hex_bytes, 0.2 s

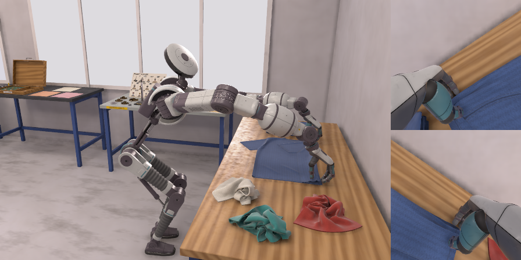R 633 752 1512, -13 99 4, 96 14 -26, 35, tips 21 29 153, 30 83 155, 6 86 155. L 792 752 2099, -13 99 4, -96 -13 26, 36, tips 22 -29 153, 30 -86 155, 5 -85 155. Base. Camera 1587, 0 31 95, 100 0 0

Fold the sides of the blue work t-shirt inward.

8008008008008008009148038198087FD82B7F68008008008008008008008008008F88097EA7FF80780D7FF800800800800800800
